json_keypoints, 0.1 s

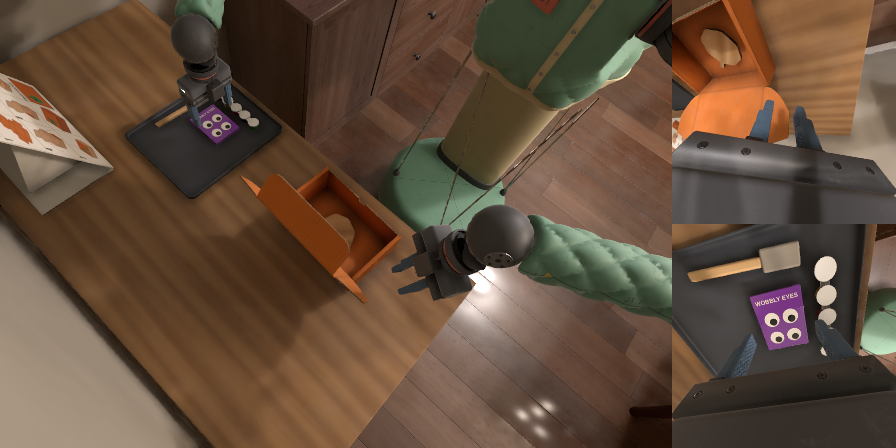R 726 -485 62, 0 0 -100, -100 0 0, 83. L 784 118 185, 30 -29 -91, 53 84 -9, 29. Base. Camera 1078 120 866, -38 -21 -90, -67 74 11
{"right": {"points": [726.5, -484.8, 181.6, 777.6, -484.6, 61.3, 674.2, -484.5, 61.8]}, "left": {"points": [747.5, 153.1, 294.0, 796.7, 138.5, 182.8, 770.5, 97.3, 187.4]}, "base": [0.0, 0.0, 0.000]}

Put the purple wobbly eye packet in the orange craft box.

{"right": {"points": [727.2, -483.6, 170.7, 778.3, -483.4, 50.5, 674.9, -483.2, 51.0]}, "base": [0.1, 0.0, 0.000]}
